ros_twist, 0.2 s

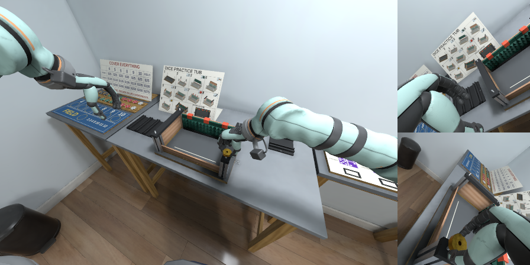R 467 -8 167, -1 1 -100, 50 87 1, 13, tips 13 22 104, 13 58 105, 5 38 53. L 430 332 322, 0 0 -100, -100 0 0, 40, tips 13 -13 105, 20 -65 106, 6 -66 106. Base. Camera 169 19 517, 72 17 -67, 20 -98 -3

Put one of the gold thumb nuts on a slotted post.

right_twist: {linear: {x: 0.007, y: 0.003, z: -0.013}, angular: {x: -0.02, y: -0.11, z: 0.00}}
right_gripper: {position: 0.000}
right_thumb: {thumb_x: 0.000, thumb_y: 0.000, thumb_z: 0.000}
right_index: {index_x: 0.000, index_y: 0.000, index_z: 0.000}
right_middle: {middle_x: 0.000, middle_y: 0.000, middle_z: 0.000}
left_twist: {linear: {x: 0.000, y: 0.000, z: 0.000}, angular: {x: 0.00, y: 0.00, z: 0.00}}
left_gripper: {position: 0.041}
left_thumb: {thumb_x: 0.000, thumb_y: 0.000, thumb_z: 0.000}
left_index: {index_x: 0.000, index_y: 0.000, index_z: 0.000}
left_middle: {middle_x: 0.000, middle_y: 0.000, middle_z: 0.000}
cmd_vel: {linear: {x: 0.000, y: 0.000}, angular: {z: 0.00}}
